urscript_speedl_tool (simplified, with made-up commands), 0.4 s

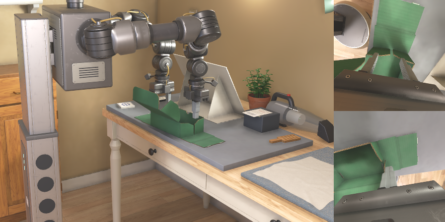R 129 607 1923, 0 100 0, 61 0 -79, 0. L -17 632 2116, 0 100 -1, 80 1 61, 61. Base. Camera 733, 0 29 96, 100 -1 0

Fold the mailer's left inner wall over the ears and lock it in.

right: speedl(in_tool([0.066, 0.201, 0.047, 0.00, 0.00, 0.00]), a=5)
right: rq_move(255)
left: speedl(in_tool([0.000, 0.000, 0.000, 0.00, 0.00, 0.00]), a=5)
left: rq_move(112)
set_base([0.000, 0.000, 0.000])
